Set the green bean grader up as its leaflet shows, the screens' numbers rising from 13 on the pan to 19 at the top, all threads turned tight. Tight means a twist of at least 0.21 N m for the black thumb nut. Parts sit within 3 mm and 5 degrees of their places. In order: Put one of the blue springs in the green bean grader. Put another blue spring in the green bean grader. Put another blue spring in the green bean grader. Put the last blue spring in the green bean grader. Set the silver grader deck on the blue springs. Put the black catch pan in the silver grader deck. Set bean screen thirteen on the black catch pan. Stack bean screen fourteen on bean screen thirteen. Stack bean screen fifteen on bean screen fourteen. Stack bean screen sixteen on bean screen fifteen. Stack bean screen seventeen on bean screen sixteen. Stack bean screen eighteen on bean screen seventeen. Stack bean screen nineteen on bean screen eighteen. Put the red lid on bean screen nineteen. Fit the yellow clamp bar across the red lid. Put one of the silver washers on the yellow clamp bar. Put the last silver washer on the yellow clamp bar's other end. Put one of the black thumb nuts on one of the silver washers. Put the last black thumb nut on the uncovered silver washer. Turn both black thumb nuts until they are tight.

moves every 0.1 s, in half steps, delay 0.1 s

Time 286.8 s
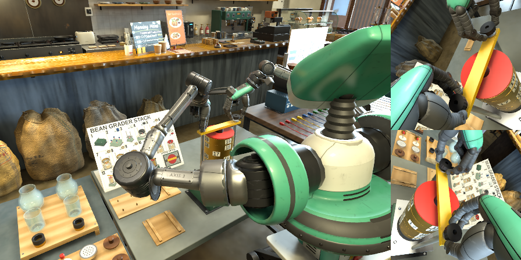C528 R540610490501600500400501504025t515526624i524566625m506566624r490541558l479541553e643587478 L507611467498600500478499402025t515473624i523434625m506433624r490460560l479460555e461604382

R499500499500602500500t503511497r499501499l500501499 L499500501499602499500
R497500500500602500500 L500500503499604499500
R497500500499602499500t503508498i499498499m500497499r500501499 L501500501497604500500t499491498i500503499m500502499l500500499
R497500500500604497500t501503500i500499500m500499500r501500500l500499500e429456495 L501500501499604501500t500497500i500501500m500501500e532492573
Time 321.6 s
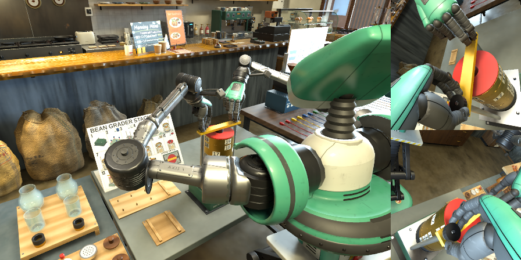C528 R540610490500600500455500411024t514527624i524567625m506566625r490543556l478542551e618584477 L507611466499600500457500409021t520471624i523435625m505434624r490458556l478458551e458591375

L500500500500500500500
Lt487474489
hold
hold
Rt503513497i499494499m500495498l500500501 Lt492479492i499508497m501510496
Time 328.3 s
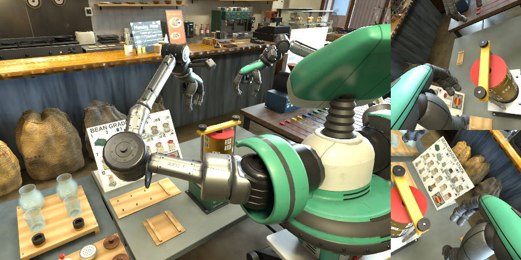C528 R550587496499600499408499540042t515518624i524575625m507575625r490540566l479539560e651567472 L497588460499600500458500409042t514481624i524425625m506425625r490459566l479461560e459585374

R493510493501488499500t501507500i499496500m500497500r500500499l500501499 L521532515t501494499i500502500m500503499r500500499l500500499
R489520492500480500500t500502500i500498500m500499500r499500500 L533554527499500499500t500500501i500501500m500501500r500501500l500499500
R484528490500472500500t500499500i500501500 L540562531t500495500i500502500m500503500r500500499e500512511
R483532489500466500500r500500501 L534554525500500497500t500503501i500500501m500499501r500500501l500500501
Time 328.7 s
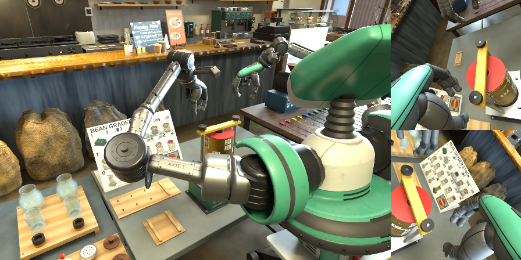C528 R548590495500600500405500530036t515522624i524572625m507574625r490540565l479540559e650568473 L502596464499600500458499409038t515479624i524426625m506426625r490460566l478461559e459586376

R483532486500466500500l500499501 L524536515t500502500
R483532483500466500500 L513522507
R481532485501464501500 L506510503
R483532486501466501500
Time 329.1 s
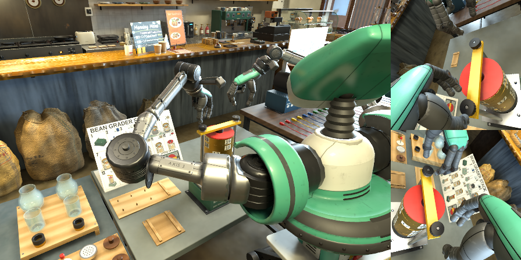C528 R544596492500600500400500505040t515519624i523575625m507574625r490540566l479539560e647573475 L507603467500600500458500409040t515480624i524426626m506425626r490460566l478461560e459588378

R486530489500470500500e486514506
R491524492500478500500
R497514494500486500500
R500506497
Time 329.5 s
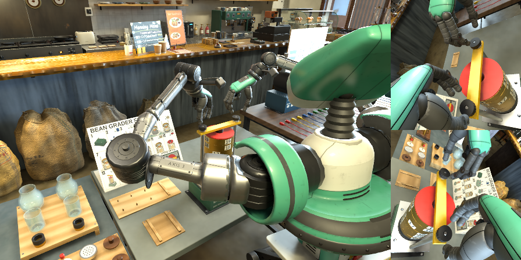C528 R542602490500600501401500486040t515519624i523575625m507574625r490540566l479539560e644576476 L507603467500600500458500409040t515481624i524426626m506425626r490460566l478461560e459588378

R501504499500496500500
hold
R500500500 L500500500
hold
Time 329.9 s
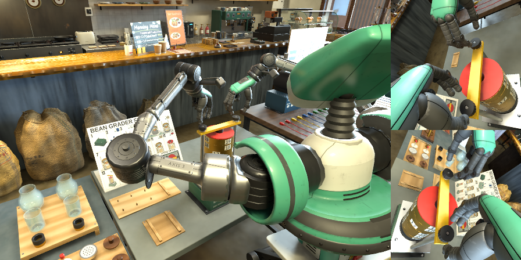C528 R542603490500600500401500483040t515519624i523575625m507574625r490540566l479539560e643578477 L507603467500600500458500409040t515481624i524426626m506425626r490460566l478461560e459588378

hold
hold
R494514500t500503500i500498500m500499500l500500499 L500518500t500499500i500502500m500502500
R489528500t501509498i500495499m499496499r500500498l500501498 L500536500
R490536499499500499500t500504500i500498500m500499500r500500499l500501500 L500544500499500501500
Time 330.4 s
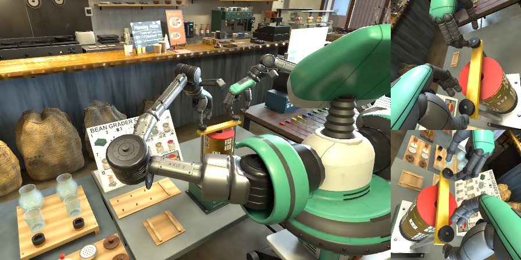C528 R541605490500600501401500483038t515521624i523574625m507574625r490540566l478539560e643578477 L507605467500600500458500409039t515480624i524427626m506426626r490460566l478461560e459589377

R496532499t500498500r499500500 L500538500t500499500
R500520500m500501501r500500501 L500522500
Ri500501500 L501508499
hold
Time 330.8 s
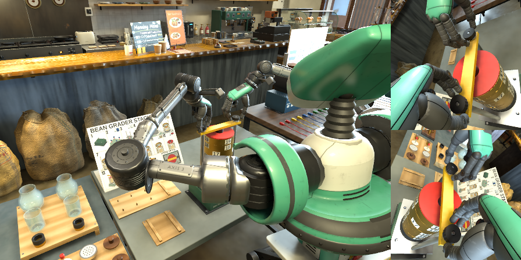C528 R540610490501600500401500483036t515521624i524572625m506573625r490540566l478540560e643581478 L507612467500600499458499409037t515479624i524428626m506427626r490460566l478461560e459591376

hold
Rt500502500i500497500m500497500 Lt500497500i500504500m500503500
Rt500508500i500491500m500492500 Lt500495500i500506500m500505500
Rt500511500i500489500m500489500 Lm500505500
Rt500510500i500495500m500495500 Lt500499500m500501500
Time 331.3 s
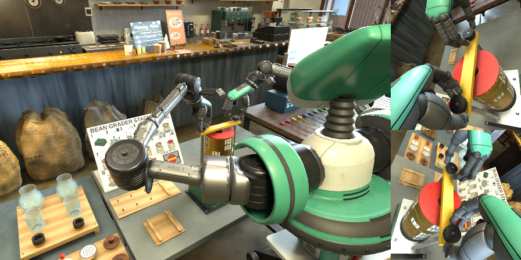C528 R540610490500600500401500483031t515523624i524569625m506570625r490540566l478540560e643581478 L507612467500600499458499409032t515477624i524431626m506430626r490460566l478461560e459591376

Rt500499500 Lt501492498i500504498m500503498r500500498l501500499
Rt501511497i499493498m500495497r500500499l501500499 Lt501485496i499507497m500506497r500500497l501500497
Rt502523493i498487496m500489495r500500497l501500497 Lt501482495i499508497m500507497
Rt503532488i498483494m499485493 Lt502478493i499510497m500508497r500500497l501500497
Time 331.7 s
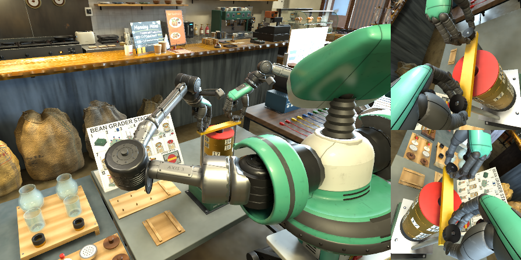C528 R540610490501600500401501483025t515525624i524565626m506565625r490540566l479540559e643581478 L507612467500600499458499409025t515474624i524435624m506434624r490460564l479461558e459591376

R500500500499504501500r500500497 Lt502476492i498511497m500509497r500500497l501500497
R500500500499518501500t503531488i497483494m499486494r500500497l500500498 Lt502476492i498512497m500510497r500500497
R500500500500534500500l500500498 Lt502477493i498511497m500509497r500500497l500500498
R500498500500542500500r500500497l501500498 Lt502479494i499510497m500508497r500500497l500500498
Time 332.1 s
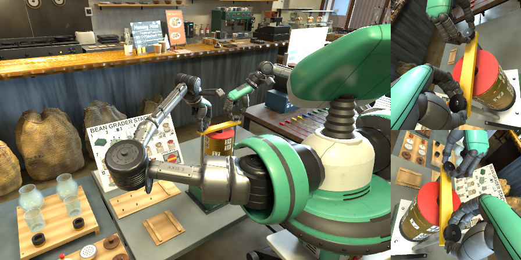C528 R540610490500600499400500491022t513527624i524564625m505564625r490540562l479540556e644580477 L507612467500600499458499409023t515473624i524436625m506435624r491460561l479461555e459591375

R500498500500544500500t507531488r500500497l501501498e517472491 Lt502483495i499507498m500506498l500500498
R500500503500544500500 Lt502488497i499505499m500504499r499499498l500499498
R500500503501542499500t512531489i497485495m500485494r500501498l500500498 Lt501491498i499504499m500503499
R500498503500532500500 Lt501493499i499503500m500502500r500499498l500499499
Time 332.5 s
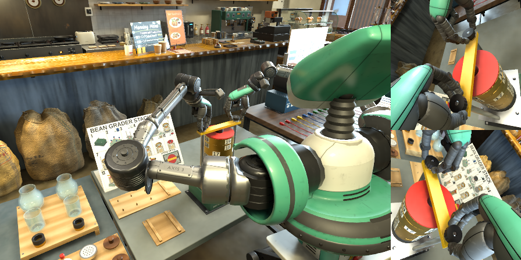C528 R540610489500600499402500522021t508527623i524563625m506564625r491540559l479541554e647576476 L507612467500600500458499409024t515474624i524435625m506434625r490460558l479460552e459591376

R500498503500522500500t515531489r499501498l500500498 Lt501495499i499502499m500501499r500499499l500499499
R501500501500490500500 Lr500498499
Rt517531488m499484493r499501499l500501499 Ll500499500
Lm500502500r500499500
